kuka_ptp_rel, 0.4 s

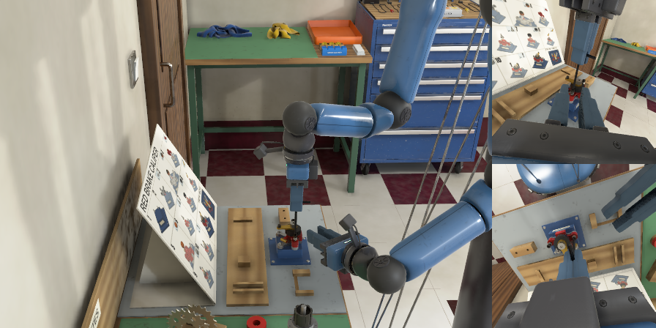R joints -35 8 100 0 -108 -138, 407 16 161, 0 0 -100, 11 99 0, 4. L joints 22 -19 87 84 -79 68, 367 96 128, 48 -86 -17, -87 -49 0, 20. Torso joints 836. Base. Camera 556 1164 881, -2 -88 -47, -100 3 -1

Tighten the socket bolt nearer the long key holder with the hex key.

R: PTP_REL {A1 -0.12, A2 -0.31, A3 -0.53, A4 -0.22, A5 1.17, A6 11.09}
R: GRIP(0.0)
